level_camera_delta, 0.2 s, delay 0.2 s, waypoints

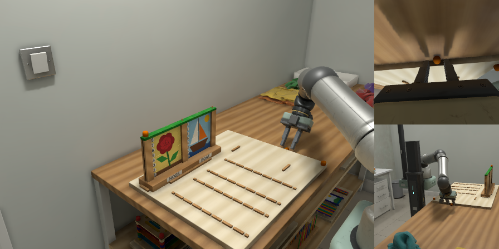R 389 565 1067, -40 82 -41, 72 0 -70, 32. Base. Camera 593, -1 40 92, 100 2 0

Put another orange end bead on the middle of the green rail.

R502510501485500515500 B499500500
